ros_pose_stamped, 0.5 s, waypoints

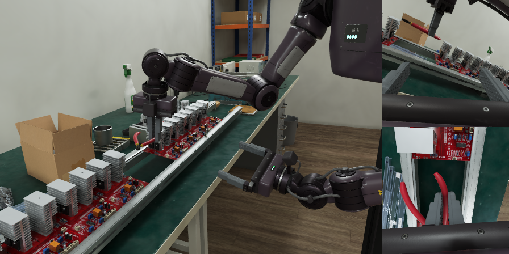R 584 -266 146, 5 -13 -99, -80 59 -12, 8. L 406 -126 97, 60 -78 17, -78 -53 34, 110. Camera 745 524 428, -31 -90 -31, -94 34 -4
right_pose: {position: {x: 0.5839, y: -0.2661, z: 0.1459}, orientation: {x: 0.449, y: -0.891, z: 0.069, w: 0.004}}
right_gripper: {position: 0.0080}
left_pose: {position: {x: 0.4062, y: -0.1264, z: 0.0973}, orientation: {x: 0.617, y: -0.179, z: 0.618, w: 0.453}}
left_gripper: {position: 0.1100}

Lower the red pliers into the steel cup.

right_pose: {position: {x: 0.5964, y: -0.2727, z: 0.1619}, orientation: {x: 0.543, y: -0.820, z: 0.147, w: -0.101}}
right_gripper: {position: 0.0000}
left_pose: {position: {x: 0.4062, y: -0.1264, z: 0.0969}, orientation: {x: 0.617, y: -0.179, z: 0.618, w: 0.453}}
